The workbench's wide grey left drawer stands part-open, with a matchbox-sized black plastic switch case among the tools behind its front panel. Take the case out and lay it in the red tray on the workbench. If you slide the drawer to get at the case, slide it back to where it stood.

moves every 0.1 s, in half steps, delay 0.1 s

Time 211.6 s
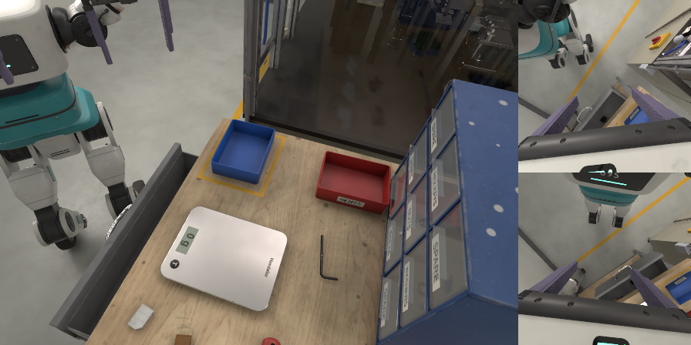C552 R376599366500600500590500544128e310566359 L437612419500600500590500544128e445571489

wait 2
L506502502500496500500
L514504504497492501500
L521506507495488502500
L527510509493482501500e505520524
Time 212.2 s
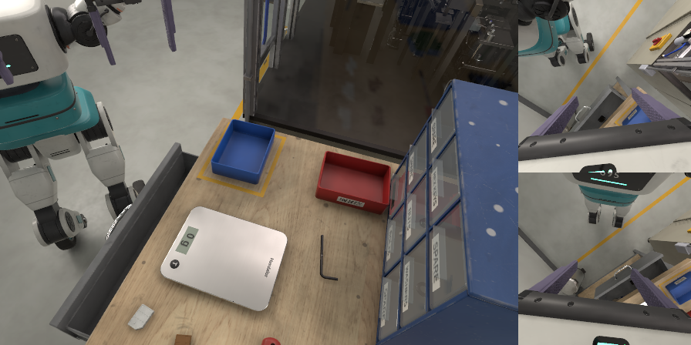C552 R376599366500600500590500544128e310566359 L440613420499600498587502549128e447573491

L532514511492478503500e504524528
L538520512491474505500e509534530
L543526511491470507500e514544530
L546532510491468507500e514550528
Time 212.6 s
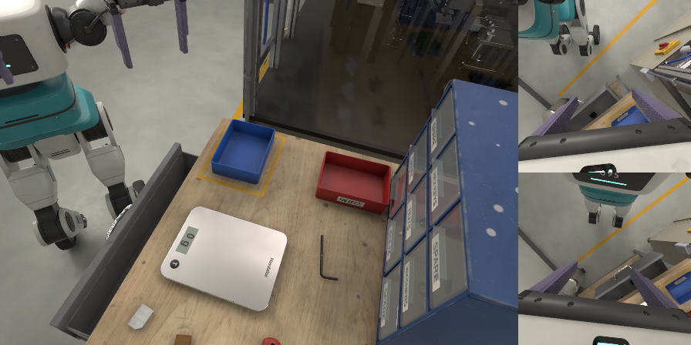C552 R377599366500600500590500544128e310566359 L448617423496599491576509565128e449581497

L544538508490468509500e516556524
L544546503492468510500e520562519
L540554497494468510500e521562511
L532560490495470513500
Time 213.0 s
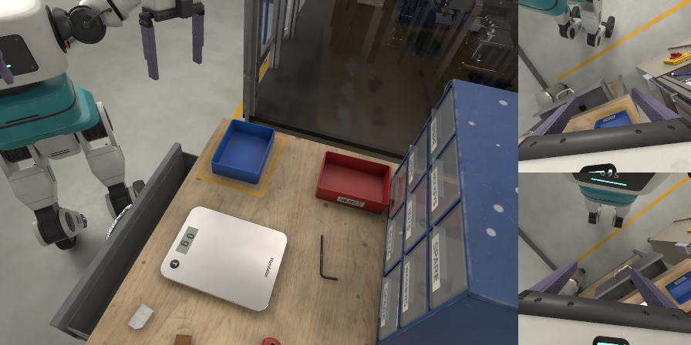C552 R377599366500600500590500544128e310566359 L457627423491598482556519580128e453594502

L526564480495472513500e524570495
L518566468495476511500e526572485
L510564456498478510500e528566469
L501562446499482508500e530560459
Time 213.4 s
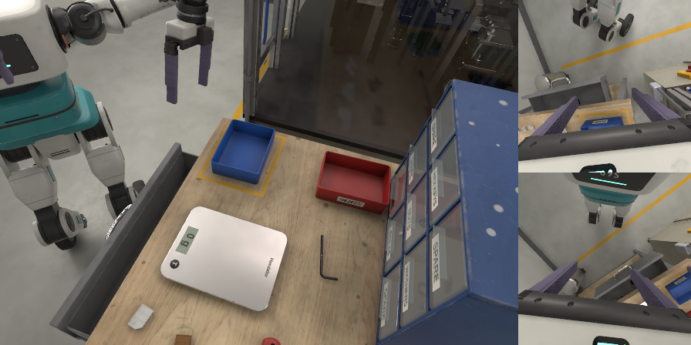C552 R377599366500600500590500544128e310566359 L461641417486596477538527589128e459610498

L491560438501486507500e527560451
Re498496499 L485552433501488503500e525548441
Re497498501 L478546428503490499500e523534436
L473534424502494496500e521522429
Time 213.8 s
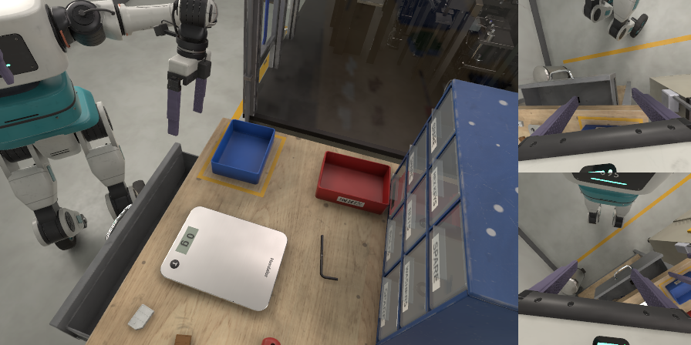C552 R377599366500600500590500544128e310566359 L458653402485596477528527592128e464621485

L471528425501496492500e517512429
L472522427501498487500e513502427
L472514432500498485500e510492435
L474508437500498485500e506486435
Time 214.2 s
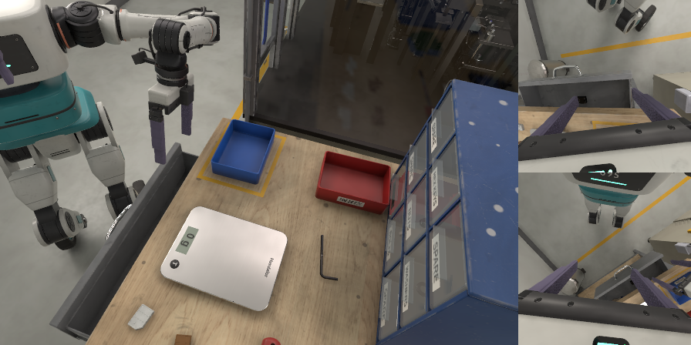C552 R377599366500600500590500544128e310566360 L452658386494597478528523593128e468622469

L476504442498498484500e503482441
Re498500499 L480500448499498482500e499476445
L484496456499498482500e497474451
L486494462496500483500e494472456
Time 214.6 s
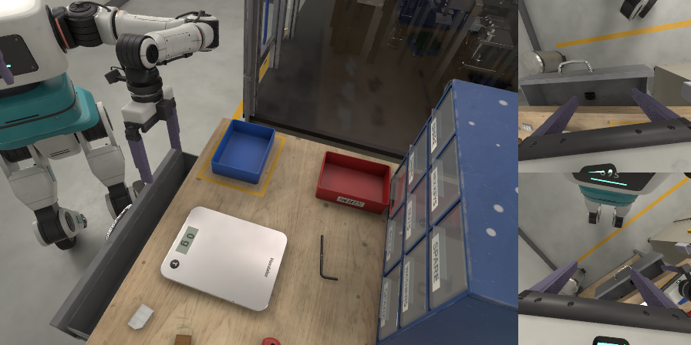C552 R376599366500600500590500544128e310566360 L448658375507597478529519594128e468617456

L489494469496500483500e495472470
L493494475497500486500e496480474
L497494481498500490500e495482481
L498496488499498493500
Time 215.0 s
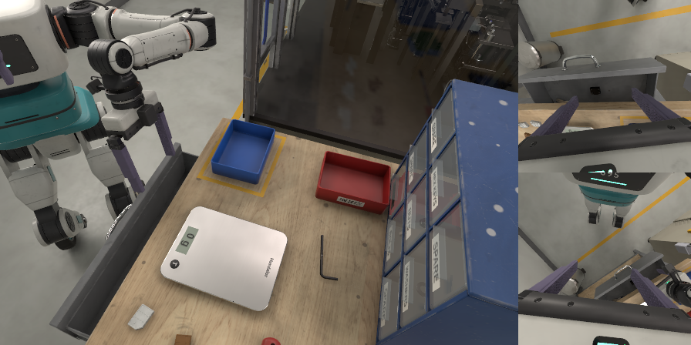C552 R376599366500600500590500544128e310566360 L446657369517596476531517593128e466612450

L499496493
hold
hold
hold
L499516476503500488460
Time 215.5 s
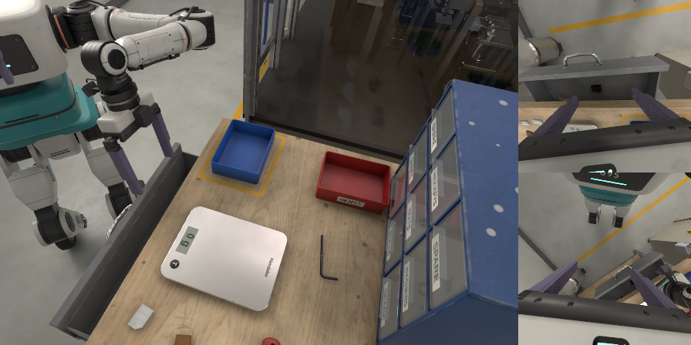C552 R377599366500600500590500544128e310566360 L446656368519595476531517594128e466611449

L501530451506500476460
L500542433508498471460
L502550427507498468460
L511566433506498470465
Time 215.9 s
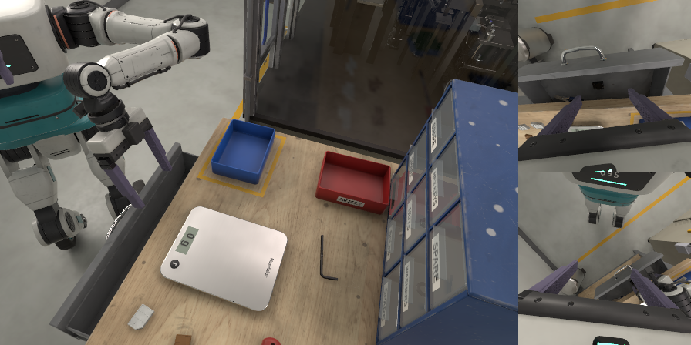C552 R377599366500600500590500544128e310566360 L446663357535592481532507594091e460612431

L522582447505500478500
L533592464503500488500
L537594479
L534586486
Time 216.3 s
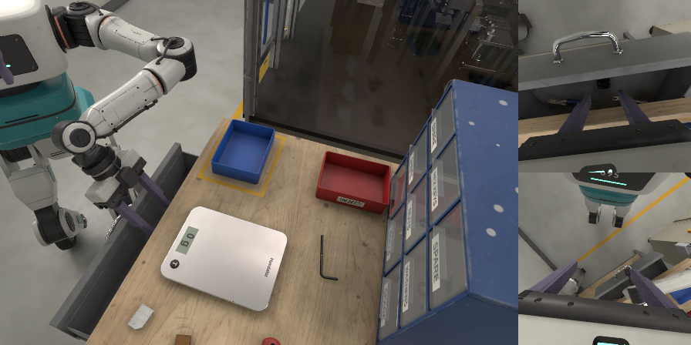C552 R377599366500600500590500544128e310566360 L452681347547587485531499595066e456619422

L530576491
L525558493
L517542496
L510522498
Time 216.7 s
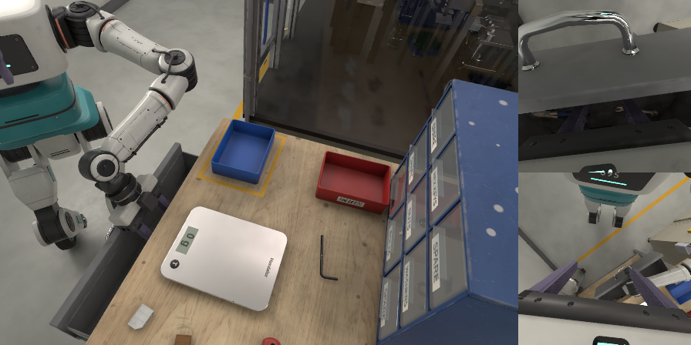C552 R377599366500600500590500544128e310566360 L458696345547587485532499595066e456625422

hold
hold
hold
L498500499500500500460
L498500499500500500460
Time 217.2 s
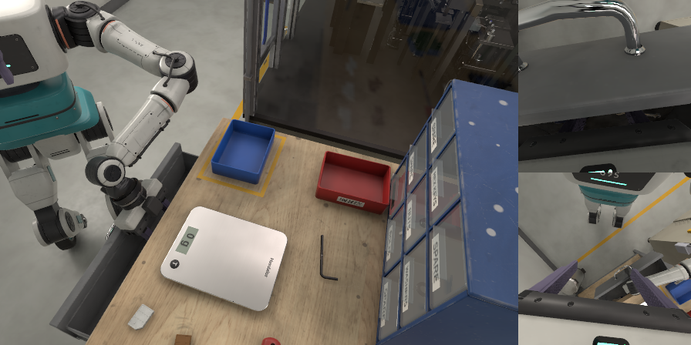C552 R377599366500600500590500544128e310566360 L458698344547587484532500595066e456626423

L500500500500500500460
L500500500500500500460
L500500500500500500460
L500500500500500500490
L497494501500500500490
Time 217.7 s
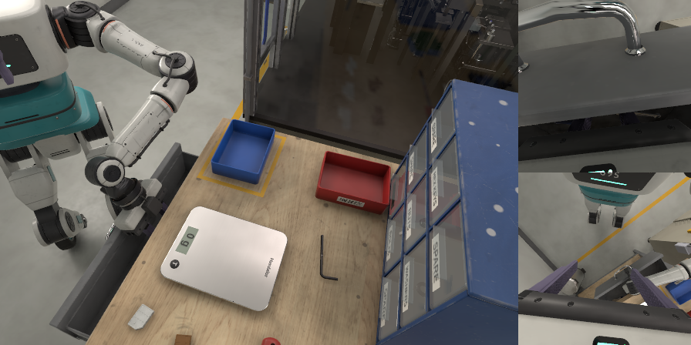C552 R376599366500600500590500544128e310566360 L458698344547587484532500595045e456626423

L487470505500500500490
L472444510
L460422513
L457410515500500500500
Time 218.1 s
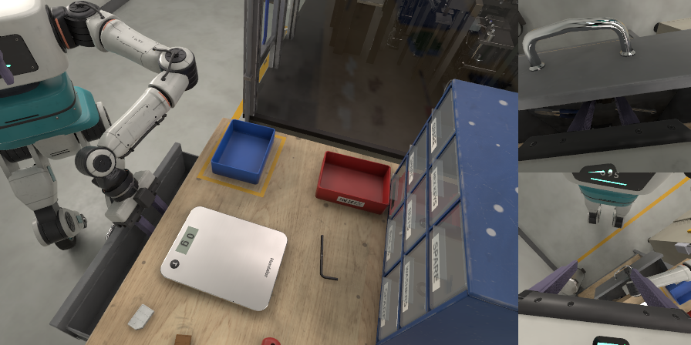C552 R377599366500600500590500544128e310566360 L453687346547587484532500595045e457621423

L454406516
L454406516
L458404513e488444488
L465402511e485424494
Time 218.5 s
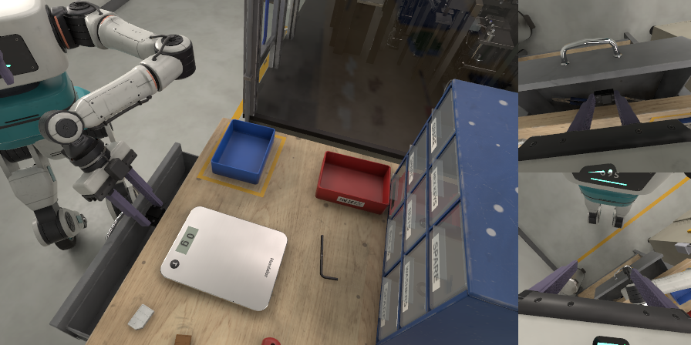C552 R377599366500600500590500544128e310566360 L443666349547586483532500595045e455611421

L479398509e483408504
L495398507e481404514
L530410506501498498500e494434526
L565430506499500497500e509470534
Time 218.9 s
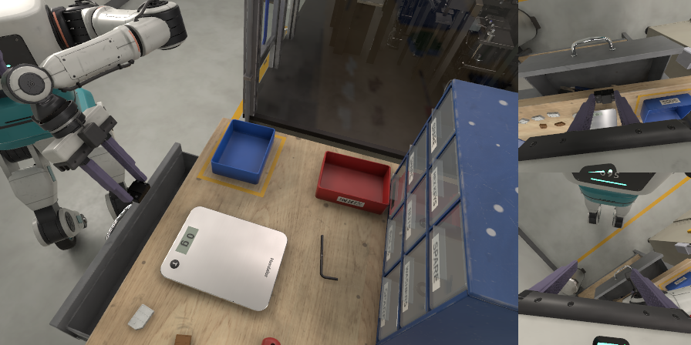C552 R376599366500600500590500544128e310566360 L443645351548586484532500595045e452593424

L593458506498500495500e522494542
L604480507499498493500e523504542
L607492508499498493500
L607494508497500492500
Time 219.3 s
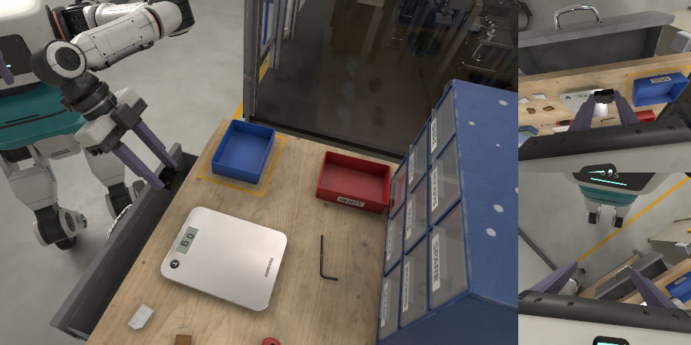C552 R376599366500600500590500544128e310566360 L464639353551584484531499595045e457593433

L609496509497500492500
L609498509499498493500
L606500510498498495500
L606500512496500494500
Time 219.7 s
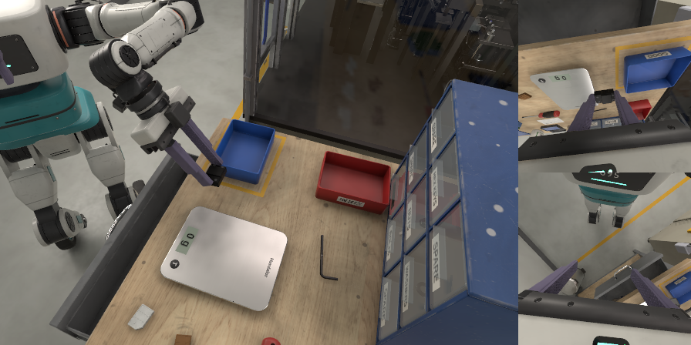C552 R377599366500600500590500544128e310566360 L488638355555582483530500595045e461596440

L607502514497500492500
L607504514497498492500
L606506516499498493500
L607506519499500493500
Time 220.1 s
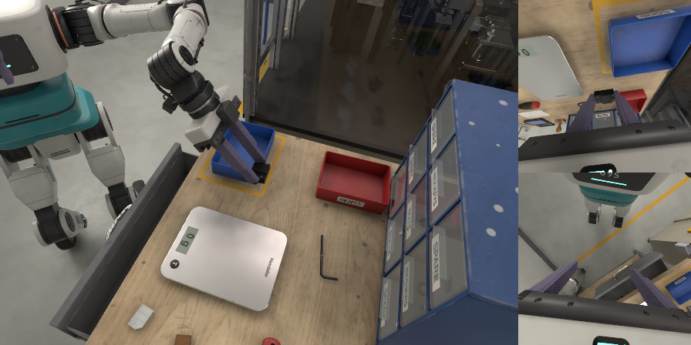C552 R377599366500600500590500544128e310566360 L512639358558579482530500596045e463599444

L604508520496500494500
L604508520496500494500
L604508520497500492500
L603510519499498493500
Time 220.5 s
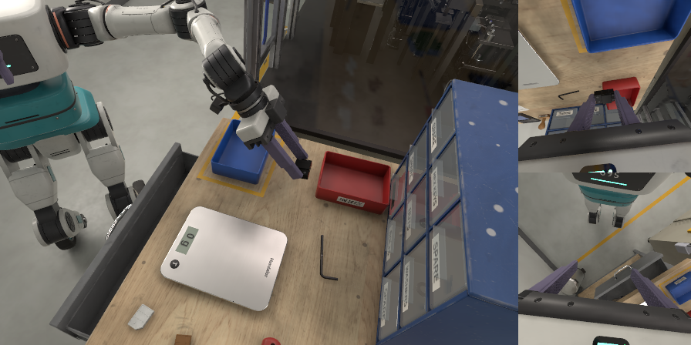C552 R377599366500600500590500544128e310566360 L535641363561577481530500595045e464603444

L597508517499498493500
L587506515499500493500
L571504512498500495500
L553504507497500497500
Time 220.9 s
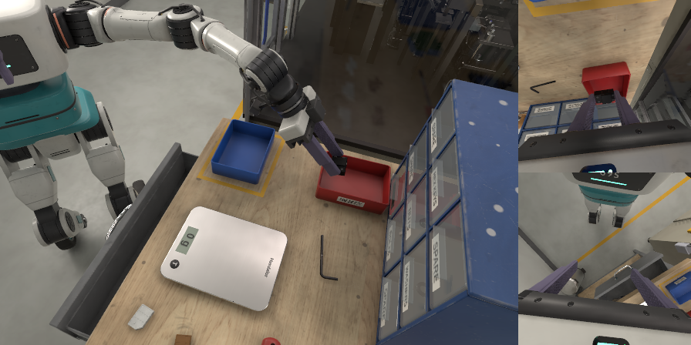C552 R377599366500600500590500544128e310566360 L554643368564574481529500596045e462605436

L528502501497500497500
L508500497
hold
hold
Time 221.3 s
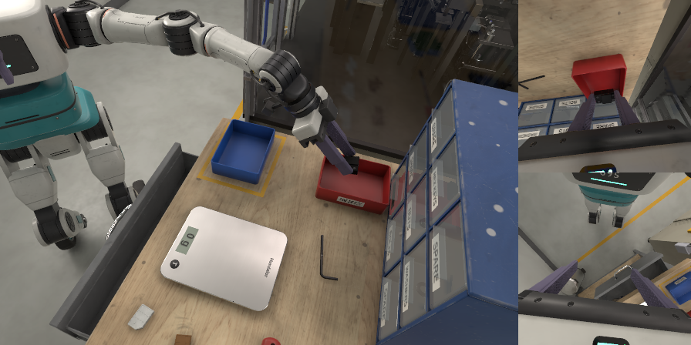C552 R377599366500600500590500544128e310566360 L558643368565573480529500596045e461606433

hold
L500500500
L501514498500500500509
L502540496502500501500
L503556497
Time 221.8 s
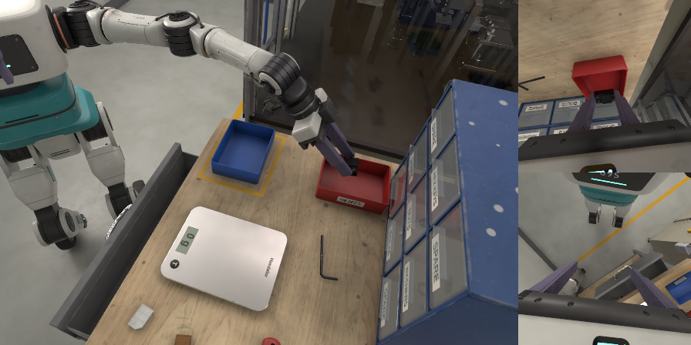C552 R376599366500600500590500544128e310566360 L558647367565573481529500596045e461607433

L502556496499500502500
L501546498499500502500
L501534498
L501520498
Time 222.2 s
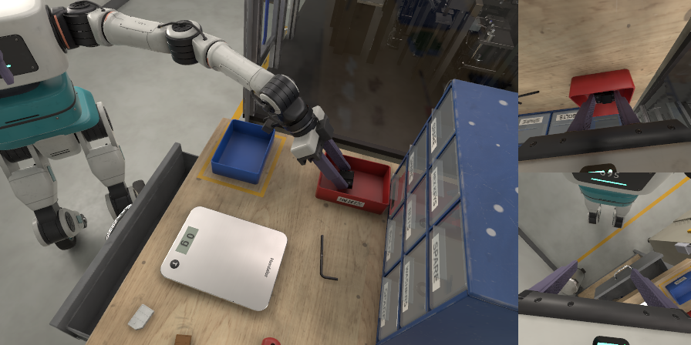C552 R377599366500600500590500544128e310566360 L558657367565574481529500596046e461612433

hold
L500502500
hold
hold
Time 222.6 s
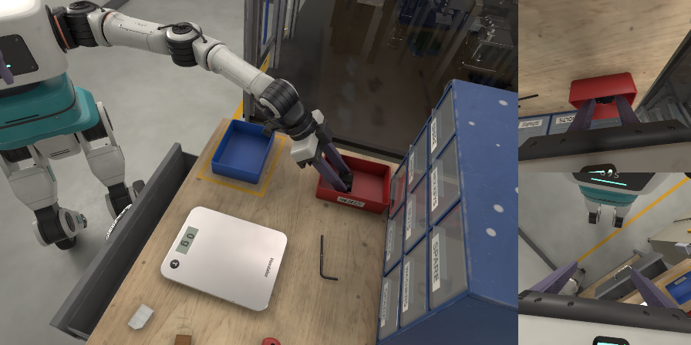C552 R376599366500600500590500544128e310566360 L558658367565574481529500596046e461612433

L500502500499500502516
hold
hold
hold
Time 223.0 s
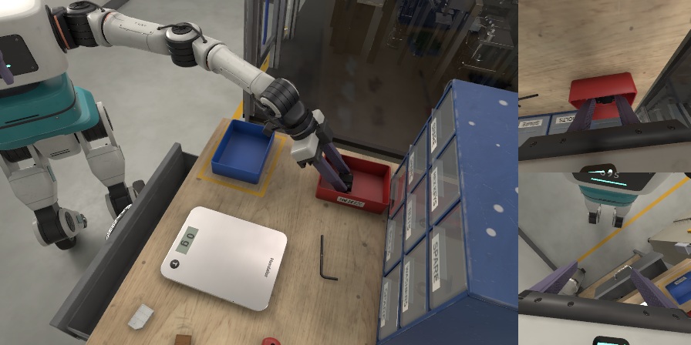C552 R376599366500600500590500544128e310566360 L558658367564574480529500596053e461612432

hold
hold
L495484502
L488458504
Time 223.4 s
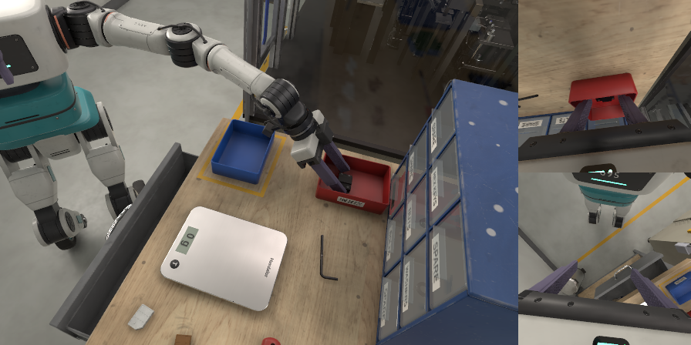C552 R377599366500600500590500544128e310566360 L558657367564574480529500596062e462612433

L475434507
L463420511
L457420515
L452426517
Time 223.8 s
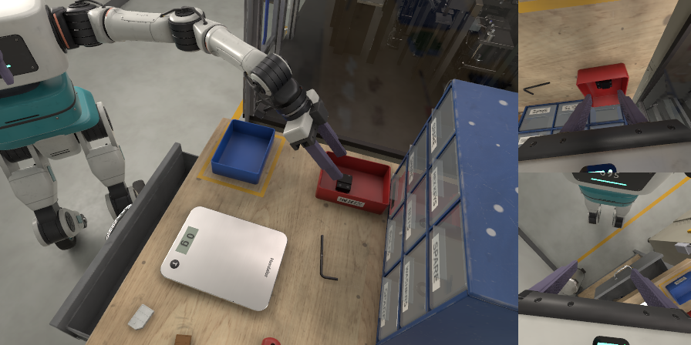C552 R376599366500600500590500544128e310566360 L551641369564574480529501596062e464604442

L453438515502500501500
L458448513
L471466507
L488486504
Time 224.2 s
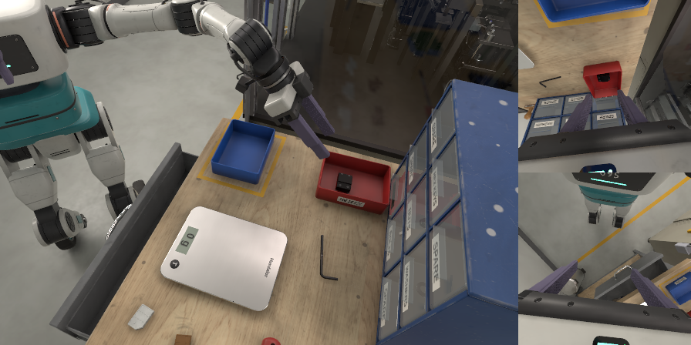C552 R376599366500600500590500544128e310566360 L542630372564574481529500596062e464600449

L497498501
hold
L500500500
hold
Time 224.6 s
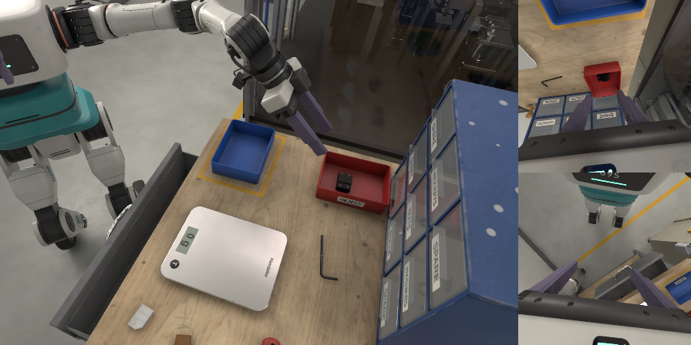C552 R376599366500600500590500544128e310566360 L542630372564574481529500596062e464600449

hold
hold
hold
hold
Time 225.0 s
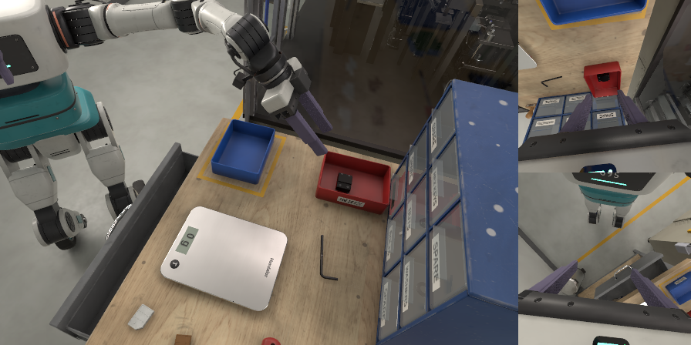C552 R376599366500600500590500544128e310566360 L542630372564574481529500596062e464600449

done
